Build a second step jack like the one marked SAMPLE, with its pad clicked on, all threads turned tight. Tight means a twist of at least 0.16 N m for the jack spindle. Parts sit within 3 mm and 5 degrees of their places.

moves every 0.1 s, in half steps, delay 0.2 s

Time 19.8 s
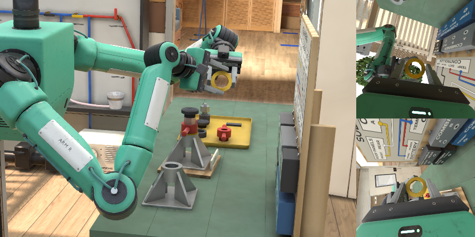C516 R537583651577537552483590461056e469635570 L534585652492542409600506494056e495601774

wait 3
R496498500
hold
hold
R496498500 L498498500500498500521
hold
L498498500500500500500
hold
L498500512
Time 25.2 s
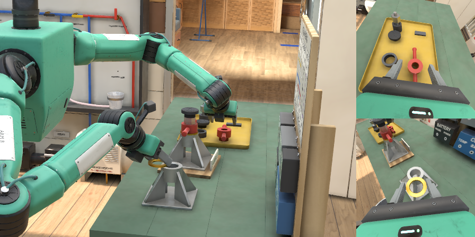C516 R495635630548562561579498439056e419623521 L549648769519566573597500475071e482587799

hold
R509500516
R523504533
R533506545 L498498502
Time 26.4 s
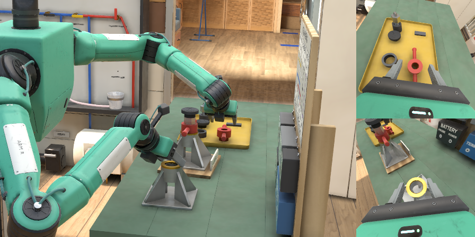C516 R504639641548563561579499439073e431634532 L549647770519566573597500475071e481587799

hold
hold
R496476490 L502516510
R495452478 L505536520
R489436454502500500500 L505542522
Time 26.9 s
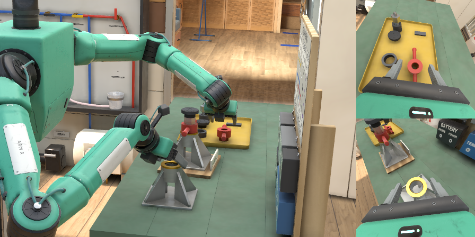C516 R504639641548563561579499439078e431635532 L549648770519566573597500475071e481587799

R484430433502502500500 L503538516
R481430415502502498500 L500530508
R479434409504502498500 L498524502502500500467
R479440407504502498500 L498512500
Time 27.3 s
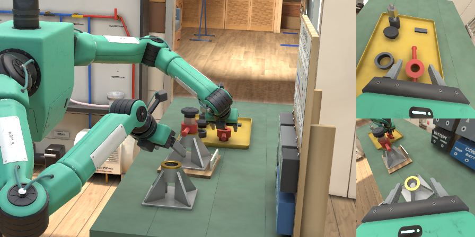C516 R502626630549562561579499439078e427625525 L551657774518566573597500476071e481590799

R477444407 L498502500500500500500
R475448405502502498500
R473450405504502498500
R471454407e390310490
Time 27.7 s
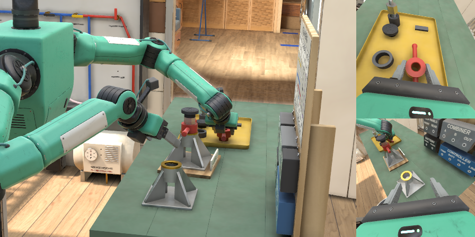C516 R497613610550560562578499438078e409604512 L551659774518565573597500476051e481592798

R473456415502502500500e404326511
R476464431
R479476453502502498500
R489490476
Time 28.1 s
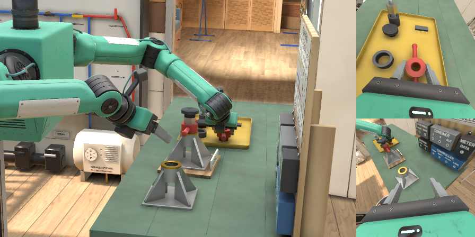C516 R492604591552558562577500436078e385566509 L551659774518566573597500476051e481592798

R494496492502500500500
hold
hold
hold
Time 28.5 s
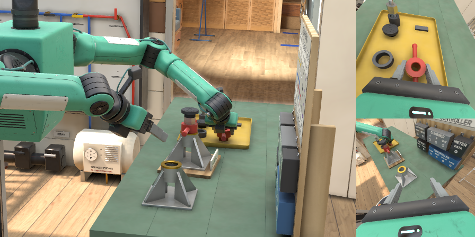C516 R490602586553557563576500435078e378558512 L551659774518565573597500476051e481592798

hold
R498500502
R498500504
hold
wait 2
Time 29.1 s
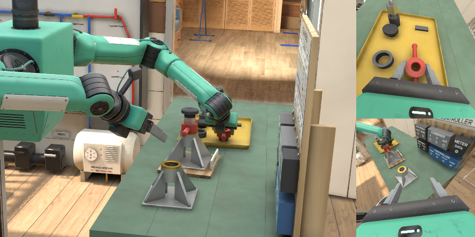C516 R490602587553557563576500436078e378559512 L551659774518565573597500476051e481592798

L498474500
L498448498500502500500
L496416492500512498500
L493398482500522500500e483450523
L489388472500530500500e481448523
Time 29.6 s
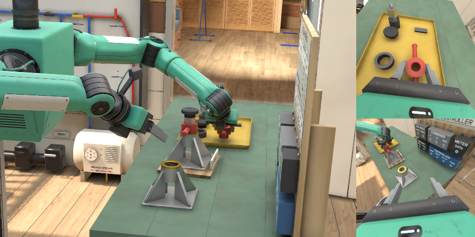C516 R490602587553557563576500436078e378559512 L551655774519566573597500475051e481590799

L485392464500534500500e479454525
L480400451500536500500e481460517
L474404443500538500500e486462512
L468414433500538500500e490464508
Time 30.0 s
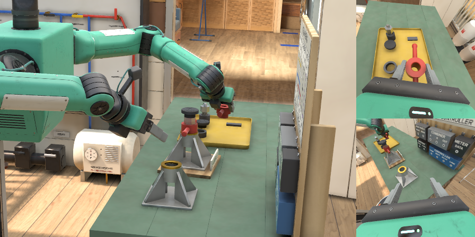C516 R490602587553557563576500436078e378559512 L549633768534566567590500456051e476580805

L464422425500538500500
L461432417500538500500
L457438411500538500500
L453448406500538500500
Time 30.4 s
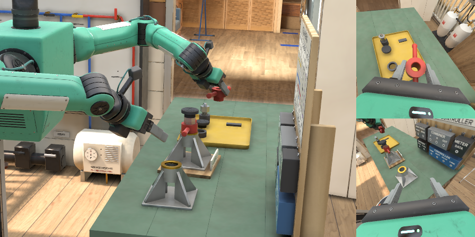C516 R490602587553557563576500436078e378558512 L543615754551566555574500432051e473572807

L451456402500538500500e523476475
L449466400500536500500e529474467
L447472398500538500500e531474463
L447482396500538500500e537484457
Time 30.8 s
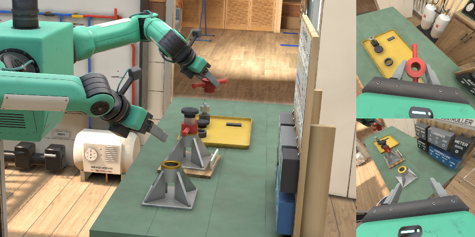C516 R490602587553557563576500436078e378559512 L533604735564566539552500415051e476567804

L445488396500538500500e540484453
L445496394498538500500e542486445
L443502394498538500500e544492439
L443510394500538500500e546494433
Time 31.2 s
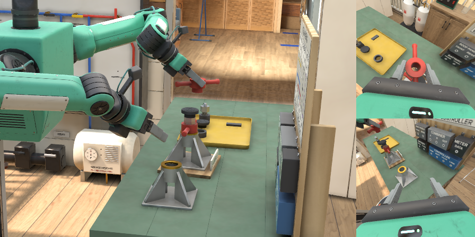C516 R490602587553557563576500436078e378559512 L522600713573566520526500404051e483563795

L443516396500538500500e544498425
L443522396500538500500e544504423
L443528398498538500500e542512425
L443536402498538500500e538520423
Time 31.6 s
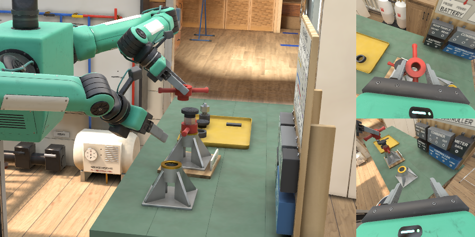C516 R490602587553557563576500436078e378559512 L510602691576566500499501400051e493561781

L445544404500538500500e536526423
L447554410500538500500e530536427
L449562414500540502500e524542437
L454568424498538502500e516548446
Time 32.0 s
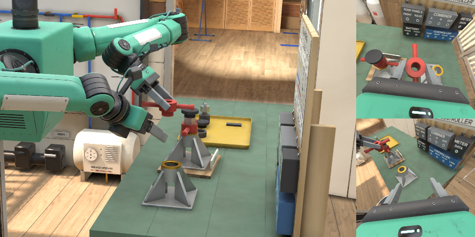C516 R490602587553557563576500436078e378559512 L499610670573565479471500404051e501564764

L460570437498534500500e513548458
L469560455500526500500
L479544473500520500500
L490524490
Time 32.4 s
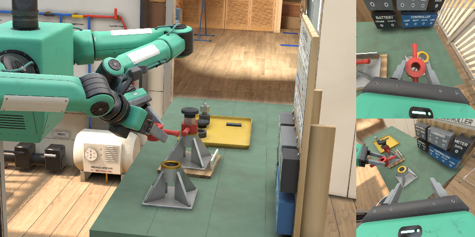C516 R490602587553557563576500436078e378559512 L489624654564566460447500415051e505574752

hold
hold
hold
L514498488
